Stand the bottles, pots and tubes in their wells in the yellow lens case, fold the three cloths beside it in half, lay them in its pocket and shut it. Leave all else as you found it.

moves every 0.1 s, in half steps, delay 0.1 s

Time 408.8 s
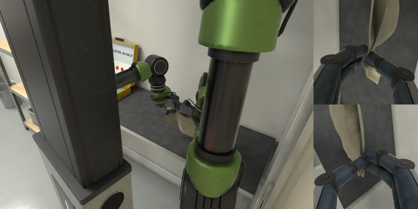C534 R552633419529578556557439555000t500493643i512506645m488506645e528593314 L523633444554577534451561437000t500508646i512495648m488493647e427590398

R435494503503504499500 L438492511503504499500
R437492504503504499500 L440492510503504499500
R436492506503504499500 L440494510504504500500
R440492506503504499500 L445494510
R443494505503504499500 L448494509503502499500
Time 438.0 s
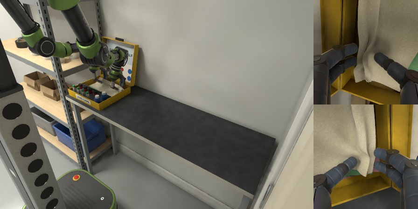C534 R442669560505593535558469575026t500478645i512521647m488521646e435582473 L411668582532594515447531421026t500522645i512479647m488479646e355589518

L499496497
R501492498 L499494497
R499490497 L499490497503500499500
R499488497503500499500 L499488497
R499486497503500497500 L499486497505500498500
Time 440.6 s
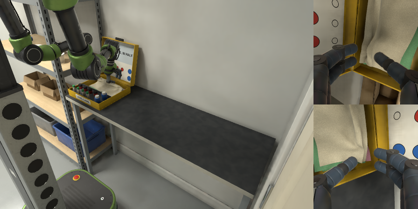C534 R439653555515586549555452569026t500478645i512521647m488521646e430591454 L407653578542586529452548427026t500522645i512479647m488479646e345594502

R504494491501500498500 L502490496m500490500
R507490485502500496500 L503484497505498498500
R511486481502502495500 L503478497508498497500
R514482474502502495500 L505468498511498496500
R517478468503502493500 L507460499513498495500
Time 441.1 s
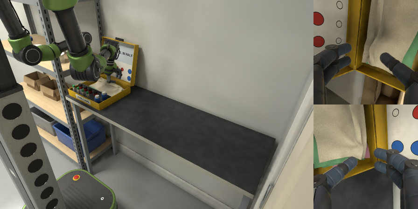C534 R440652553516585549554450568026t500478645i512521647m488521646e430591452 L408650578542585532453551428046t500532645i512469647m488469646e344594501

R520472461504502491500 L509452500516498494500
R522470457504502491500 L512448499518496495500
R525468454504502491500 L512446499518496495500
R525470454504502491500 L513444500518496495500
R526474453504502491500 L517444501516498494500
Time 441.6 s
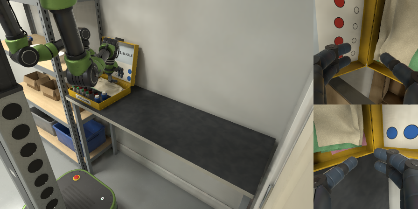C534 R445646545522583552552445566026t500478645i512521647m488521646e429594442 L410639578545579543457561434046t500532645i512469647m488469646e342595497

R525476450504502491500 L519444502516498494500
R524480447504502491500 L523444502516498494500
R523484445503502493500 L525444503515498496500
R522488442501502494500 L527444504513498495500
R524492438501502494500 L528446506512498497500
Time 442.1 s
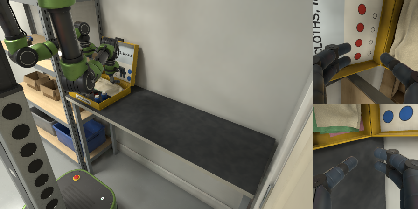C534 R450642536527580553550441564026t500478645i512521647m488521646e428595434 L414629579546573551459568439046t500532645i512469647m488469646e342595496

R522494437501502494500 L530446507512498497500
R522496437501502494500 L530446507512498497500
R522496437 L530444507513496495500
R522496437500502496500 L530446507513496495500
R523496436500502496500 L530448507512498497500
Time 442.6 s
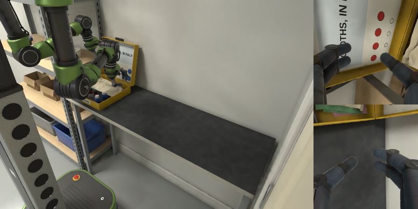C534 R455641523530579553548439563026t500478645i512521647m488521646e426595422 L420618581547567558462574445046t500532645i512469647m488469646e344595499

R523496436499502493500 L529452509510498498500
R522496437 L531456510508498497500
R522496437501502494500 L530462511507498499500
R522496437500502496500 L528468515
R522496437500502496500 L528472515
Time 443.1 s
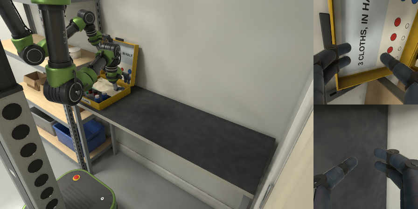C534 R460640511534578553547438563026t500478645i512521647m488521646e422594412 L427609584547562563464578449046t500532645i512469647m488469646e349594502

R520494441500502496500 L527476517
R519496445500502496500 L527476517
R515496452500502496500 L527478517
R511498461500502496500 L527478517502500501500
R508498473 L526478516
